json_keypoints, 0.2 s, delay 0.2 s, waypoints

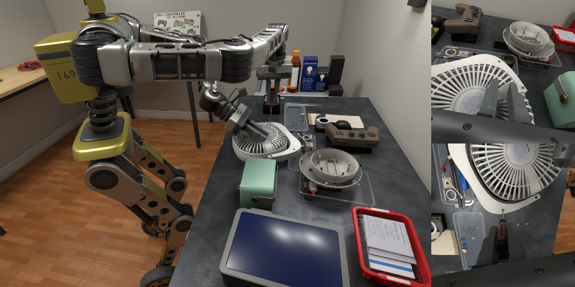R 541 -63 904, -2 0 -100, -97 26 2, 14. L 454 -196 840, 69 -52 -51, -61 -80 -1, 16. Base. Camera 184 -796 1271, 15 81 -57, 97 -24 -8
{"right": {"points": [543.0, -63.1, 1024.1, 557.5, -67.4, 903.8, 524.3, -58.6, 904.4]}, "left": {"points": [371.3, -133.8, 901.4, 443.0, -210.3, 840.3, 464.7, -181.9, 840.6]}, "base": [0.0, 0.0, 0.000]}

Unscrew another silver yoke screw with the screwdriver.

{"right": {"points": [542.1, -64.9, 1017.0, 549.6, -62.9, 896.8, 529.5, -66.6, 897.3]}, "left": {"points": [372.7, -132.4, 894.1, 442.6, -207.8, 829.7, 464.1, -179.4, 829.7]}, "base": [0.2, -0.5, 0.000]}
